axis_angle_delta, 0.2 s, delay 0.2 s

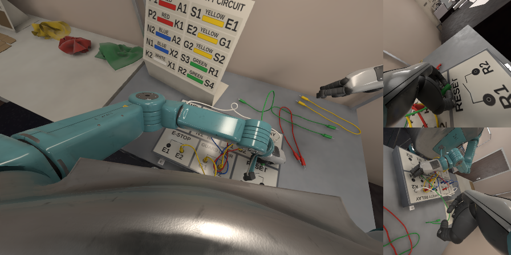R 438 -358 1047, 32 7 -95, -22 97 0, 12, tips 17 28 106, 18 66 107, 6 43 74. L 253 -228 876, -1 -1 -100, -9 100 -1, 4, tips 18 -33 107, 18 -60 108, 6 -44 74. Base. Camera 125 9 1354, 44 6 -90, 14 -99 0

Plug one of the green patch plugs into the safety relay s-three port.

right position: -0.8 2.3 0.9; rotation: 0.03 0.91 -0.40 7.4; gripper: 1.2; thumb: 0.0 -0.1 0.0; index: 0.0 -0.1 -0.1; middle: -0.1 0.0 0.0
left position: 0.0 0.1 0.3; gripper: 0.0; thumb: 0.0 -0.3 -0.3; index: 0.1 0.5 -0.2; middle: 0.0 0.0 -0.3
